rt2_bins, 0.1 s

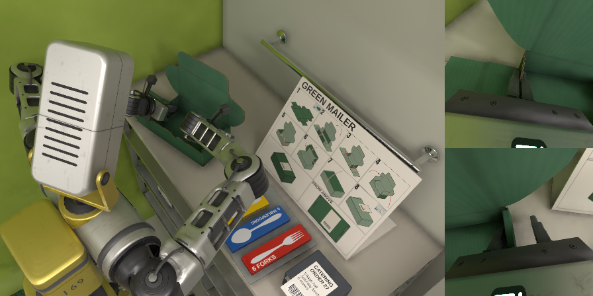R 524 99 31, 59 -5 -80, 15 -98 17, 48. L 479 337 37, 75 9 -65, 12 -99 0, 2. Base. Camera -44 -507 1036, 42 47 -78, 74 -67 0

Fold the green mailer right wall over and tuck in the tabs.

0 128 127 123 128 128 128 146 128 128 128 128 128 128 255 128 128 128
